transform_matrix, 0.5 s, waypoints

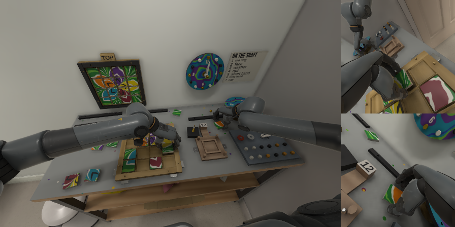R 537 -382 27, 0 1 -100, 100 10 0, 59, tips 17 9 124, 27 85 125, 6 84 124, -13 40 66. L 440 -71 43, 0 0 -100, 11 99 0, 44, tips 16 -14 124, 26 -75 125, 6 -74 125, -14 -43 57. Base. Camera 131 -17 548, 71 -15 -69, -21 -98 0
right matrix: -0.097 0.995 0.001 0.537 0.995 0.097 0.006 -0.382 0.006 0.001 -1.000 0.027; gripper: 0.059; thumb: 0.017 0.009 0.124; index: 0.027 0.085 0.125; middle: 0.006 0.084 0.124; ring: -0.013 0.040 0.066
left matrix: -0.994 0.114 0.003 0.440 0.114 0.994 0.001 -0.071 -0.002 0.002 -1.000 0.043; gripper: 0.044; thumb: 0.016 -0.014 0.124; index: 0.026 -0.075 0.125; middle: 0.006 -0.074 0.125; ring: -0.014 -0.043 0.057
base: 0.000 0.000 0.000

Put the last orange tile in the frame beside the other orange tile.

right matrix: -0.100 0.995 0.002 0.537 0.995 0.100 0.004 -0.382 0.004 0.002 -1.000 0.014; gripper: 0.060; thumb: 0.017 0.008 0.123
left matrix: -0.992 0.122 0.002 0.440 0.122 0.992 0.001 -0.072 -0.002 0.002 -1.000 0.031; gripper: 0.029; thumb: 0.017 -0.026 0.123; index: 0.026 -0.069 0.124; middle: 0.006 -0.069 0.123; ring: -0.013 -0.043 0.056
